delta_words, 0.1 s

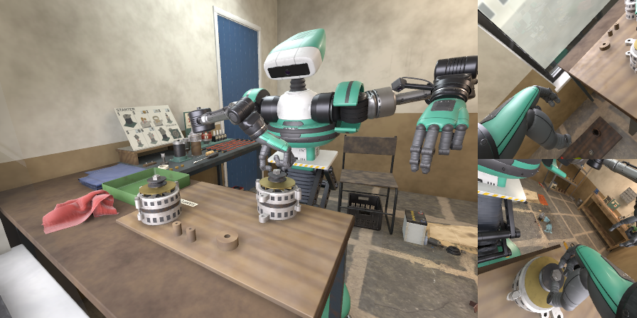R 109 224 672, 0 100 1, 100 0 2, 17, tips 17 24 106, 17 69 108, 7 43 74, -10 41 66, -21 39 59. L 398 151 476, 0 100 -1, 73 1 68, 68, tips 15 -5 124, 24 -88 125, 6 -88 125, -10 -40 66, -21 -39 59. Base. Camera 371, -1 25 97, 100 5 0

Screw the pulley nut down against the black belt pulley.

R right 1 ccw 28 open 1t500499500i500501500m500500500l500500500 L right 0 open 1t500501500i499499500m500500500r500500500l500500500 B500500500
